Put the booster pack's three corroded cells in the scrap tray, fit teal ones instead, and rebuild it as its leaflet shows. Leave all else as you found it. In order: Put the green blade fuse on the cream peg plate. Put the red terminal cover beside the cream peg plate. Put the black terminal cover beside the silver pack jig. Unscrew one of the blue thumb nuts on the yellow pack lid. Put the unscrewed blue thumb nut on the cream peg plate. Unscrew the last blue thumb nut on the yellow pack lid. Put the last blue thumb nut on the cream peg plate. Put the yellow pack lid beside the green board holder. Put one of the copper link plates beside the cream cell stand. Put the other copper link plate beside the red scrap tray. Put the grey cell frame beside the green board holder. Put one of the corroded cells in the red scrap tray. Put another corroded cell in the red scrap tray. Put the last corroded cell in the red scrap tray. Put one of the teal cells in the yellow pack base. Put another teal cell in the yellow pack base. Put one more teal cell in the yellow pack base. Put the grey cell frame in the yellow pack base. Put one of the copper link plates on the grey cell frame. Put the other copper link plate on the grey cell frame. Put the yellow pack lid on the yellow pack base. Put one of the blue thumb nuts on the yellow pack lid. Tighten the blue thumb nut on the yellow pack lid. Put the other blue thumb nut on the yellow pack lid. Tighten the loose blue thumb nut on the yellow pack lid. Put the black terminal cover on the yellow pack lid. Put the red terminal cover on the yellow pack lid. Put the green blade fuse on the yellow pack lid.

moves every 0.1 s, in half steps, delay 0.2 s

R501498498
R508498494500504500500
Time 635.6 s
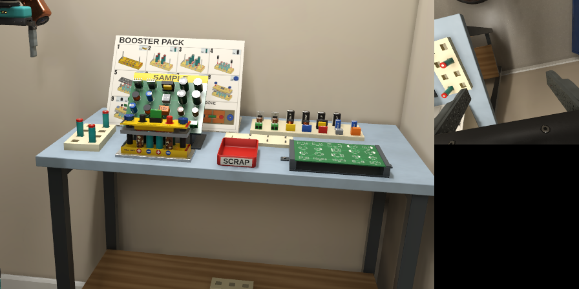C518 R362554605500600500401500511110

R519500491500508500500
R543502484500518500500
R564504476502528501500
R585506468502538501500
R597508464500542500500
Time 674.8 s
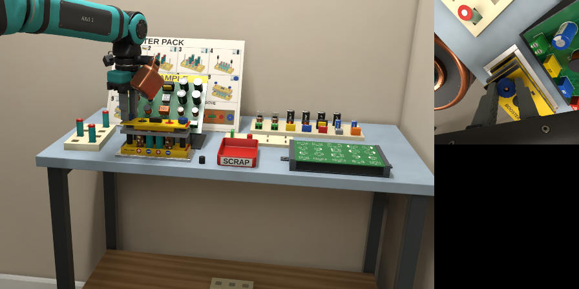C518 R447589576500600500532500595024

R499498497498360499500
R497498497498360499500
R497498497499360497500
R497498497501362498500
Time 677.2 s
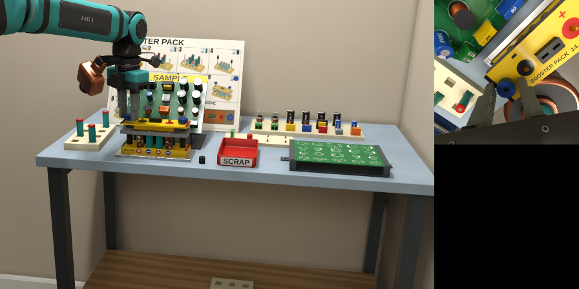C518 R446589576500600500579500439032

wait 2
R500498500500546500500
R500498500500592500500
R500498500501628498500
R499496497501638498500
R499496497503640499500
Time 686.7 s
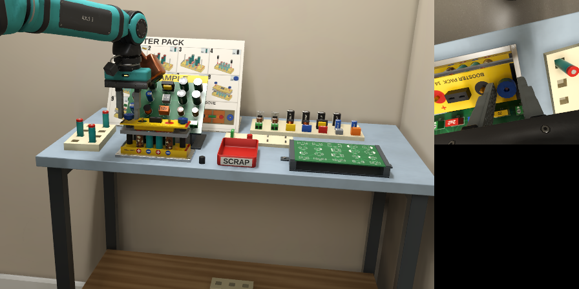C518 R446589576500600500405500532031

R498498499500638500500
R499498497500640500500
R498498499500640500500
R501498498500640500500
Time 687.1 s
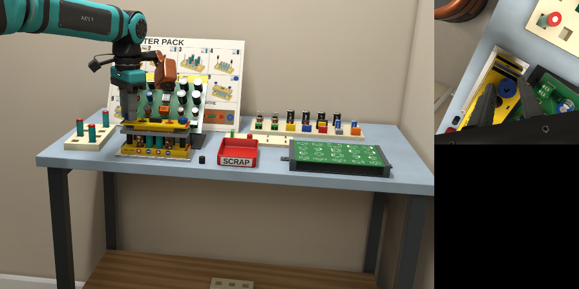C518 R446589576500600500459500591031

R501496498500638500500
R501498498500638500500
R498498499500640500500
R498498499500640500500
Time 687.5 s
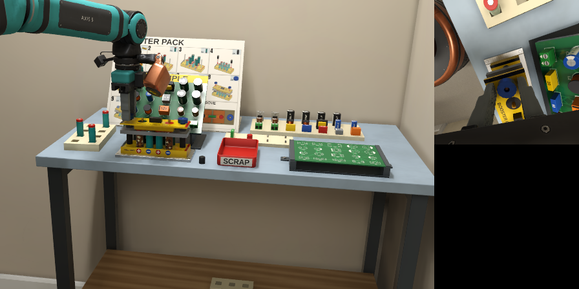C518 R446589576500600500540500592031

R498498499500640500500
R499498497500638500500
R499498497500632500500
R499496497500594500500
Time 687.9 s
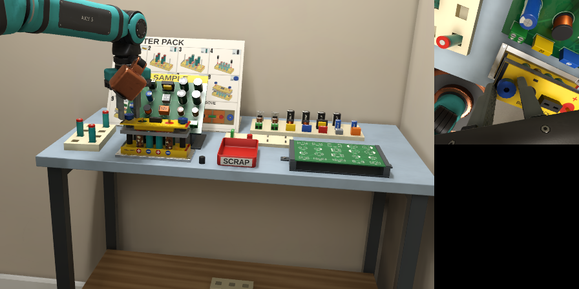C518 R446589576500600500595500532031

R499496497500552500468
hold
R499498497502504501500
hold
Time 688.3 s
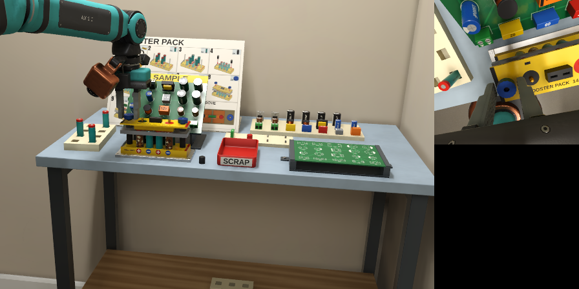C518 R446589576501600500598499480024

hold
hold
R498498499500454500500
R498498499500408500500
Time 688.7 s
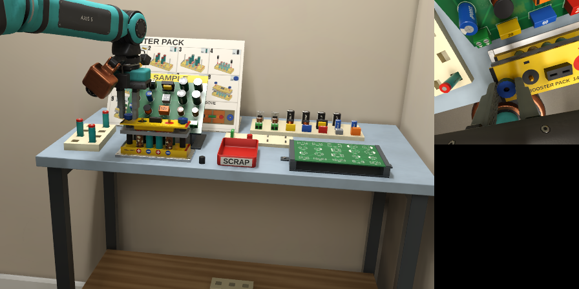C518 R446589576501600500598499480024

R499498497500372500500
R499498497500364500500
R499498497500362500500
R499498497500360500500
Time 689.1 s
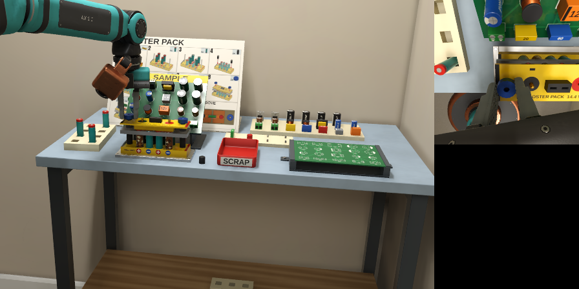C518 R446589576500600500595500531024

R499498497498360499500
R499498497498360499500
R499498497498360499500
R499498497498360499500
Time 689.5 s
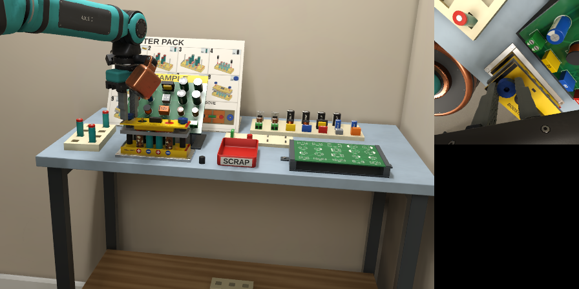C518 R446589576500600500542500591024

R499498497498360499500
R499498497498360499500
R499498497498360499500
R499498497499362497500
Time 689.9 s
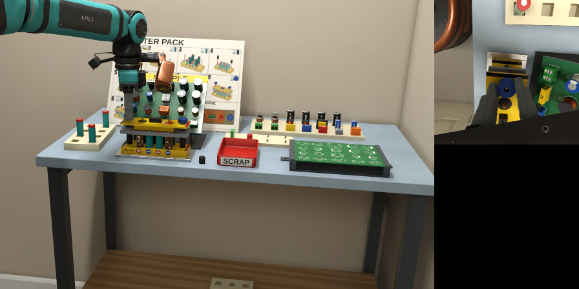C518 R446589576500600500461500592024

R499498497499362497500
R499498497499362497500
R499498497499360497500
R499498497501360498500
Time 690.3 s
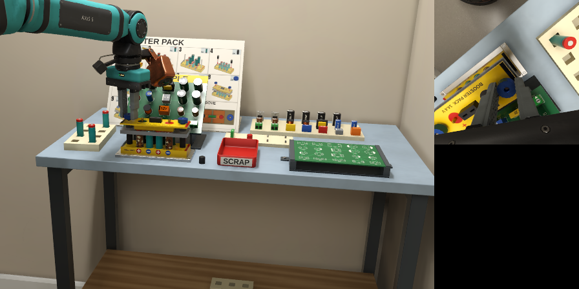C518 R446589576500600500406500533024

R499500497501360498500
R499500497501360498500
R499500497501360498500
R499500497501360498500
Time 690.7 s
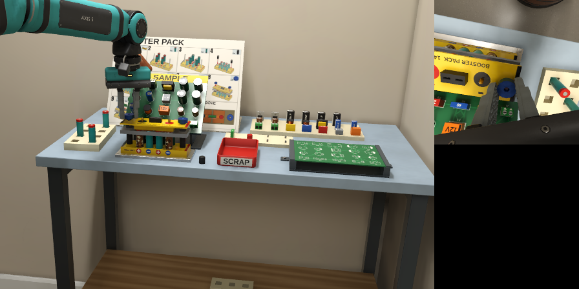C518 R446588576500600500412500453024

R499500497501360498500
R498500499501362498500
R500500500500362500500
R500500500498362499500
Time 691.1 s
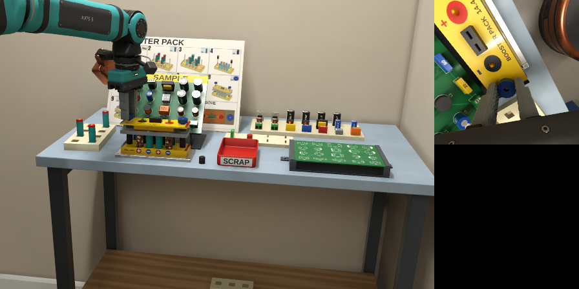C518 R446588576500600500476500403024

R499500497500360500500
R499500497501368498500
R499498497500404500500
R498498499500448500510
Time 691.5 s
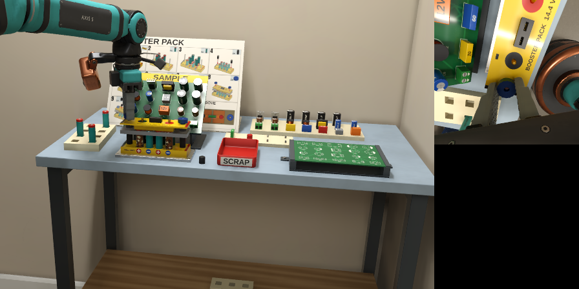C518 R446588576500600500555500417024

R499498497500482500507
hold
hold
hold
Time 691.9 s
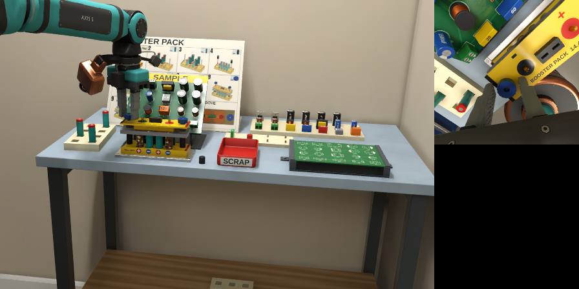C518 R446589576500600500579500439031

R500498500
hold
hold
hold
hold
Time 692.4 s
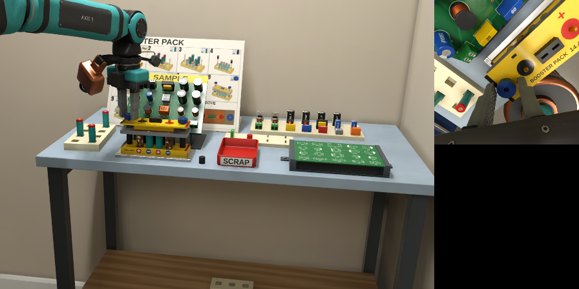C518 R446589576500600500579500439031

R499498497500544500500
R499498497500592500500
R499498497500630500500
R499496497500638500500
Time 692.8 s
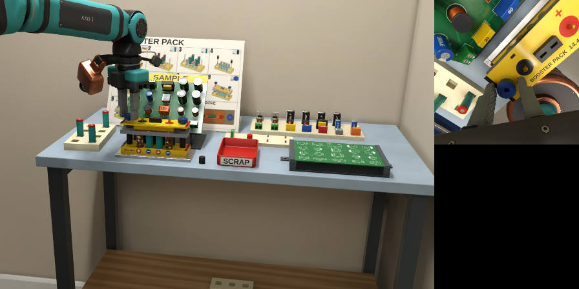C518 R446589576500600500565500424031

R499496497503638499500
R498498499503640499500
R498498499503640499500
R498498499502640501500
